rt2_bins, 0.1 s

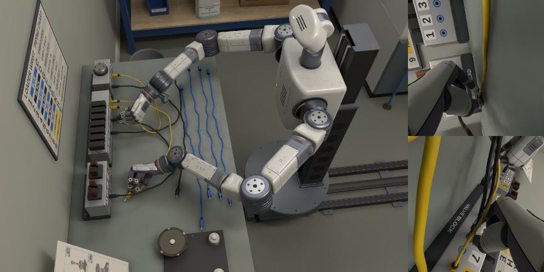R 780 -2 63, 95 -4 -31, -1 99 -14, 0, tips 16 38 124, 16 57 125, 6 45 62, -10 43 56, -22 41 51. L 740 298 11, 55 63 -54, -79 61 -9, 0, tips 14 -37 125, 17 -56 126, 7 -44 66, -10 -40 59, -21 -39 53. Base. Camera 532 989 1322, -5 -57 -82, -99 11 -2

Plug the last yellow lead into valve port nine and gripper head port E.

0 128 128 128 128 128 128 255 128 128 128 128 128 128 128 128 128 128 128 128 128 128 128 127 125 131 130 130 122 255 128 129 128 128 128 128 128 128 128 128 128 128 128 128 128 128 128 128
